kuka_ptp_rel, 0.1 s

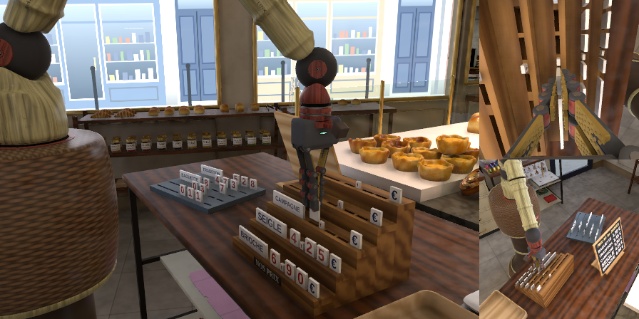R joints 42 31 34 77 0 38 -125, 503 -425 159, 1 0 -100, -99 13 -1, 5. Torso joints 372. Base. Camera -116 -1021 473, 56 79 -25, 81 -58 -2

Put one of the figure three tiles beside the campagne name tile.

GRIP(0.0)
